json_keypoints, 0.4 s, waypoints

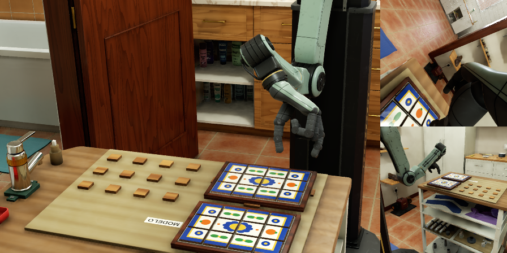R 548 47 118, 43 1 -90, -6 100 -2, 44, tips 19 13 149, 19 100 150, 8 52 89, -13 48 79. Camera 1950 375 790, -84 -37 -39, -38 92 -5
{"arm": {"points": [496.1, 45.6, 226.7, 549.8, 15.3, 119.0, 545.8, 79.0, 117.9], "thumb": [18.9, 13.1, 148.6], "index": [19.1, 99.6, 150.4], "middle": [8.1, 52.5, 89.0], "ring": [-13.5, 48.4, 79.4]}}

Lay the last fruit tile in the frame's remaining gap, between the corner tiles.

{"arm": {"points": [462.4, 41.8, 266.2, 516.1, 5.2, 158.3, 511.1, 81.9, 157.2], "thumb": [18.9, 5.0, 148.5], "index": [19.1, 107.9, 150.2], "middle": [8.1, 52.7, 88.3], "ring": [-13.5, 48.4, 79.6]}}
